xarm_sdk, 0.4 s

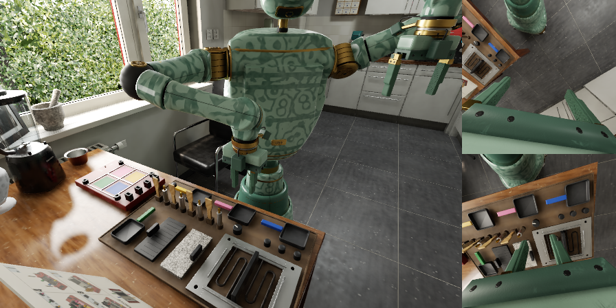R 411 -181 197, -1 0 -100, 60 80 -1, 44. L 405 232 453, 0 0 -100, 0 100 0, 110. Base. Camera 925 -272 595, -87 9 -49, 11 99 0
right.set_servo_cartesian([411.0, -180.6, 197.5, -179.7, -0.1, 142.8])
right.set_gripper_position(338)
left.set_servo_cartesian([404.6, 232.0, 452.7, -179.7, 0.2, -180.0])
left.set_gripper_position(850)
base.move(0.0, 0.0, 0.0)

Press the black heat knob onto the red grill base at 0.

right.set_servo_cartesian([408.6, -195.2, 117.0, -180.3, 0.1, 130.3])
left.set_servo_cartesian([404.6, 231.9, 452.6, -179.8, 0.1, -180.0])
base.move(0.2, 0.1, 0.0)
